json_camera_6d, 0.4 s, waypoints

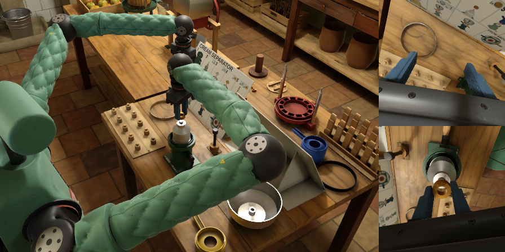R -31 -45 1375, 0 76 65, -63 51 -59, 30. L -26 -246 1615, 0 76 65, 70 46 -54, 84. Base. Camera 1112, 0 -76 -65
{"right": {"position": [-0.031, -0.045, 1.375], "rotation": [0.780, 0.405, -0.477, -0.626, 0.507, -0.593], "gripper": 0.030}, "left": {"position": [-0.026, -0.246, 1.615], "rotation": [0.709, -0.458, 0.536, 0.705, 0.460, -0.540], "gripper": 0.084}, "base": [0.000, 0.000, 0.000]}

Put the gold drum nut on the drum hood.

{"right": {"position": [-0.031, -0.034, 1.384], "rotation": [0.780, 0.404, -0.478, -0.626, 0.507, -0.593], "gripper": 0.000}, "left": {"position": [-0.026, -0.246, 1.616], "rotation": [0.707, -0.458, 0.539, 0.707, 0.460, -0.537], "gripper": 0.084}, "base": [0.000, 0.000, 0.000]}
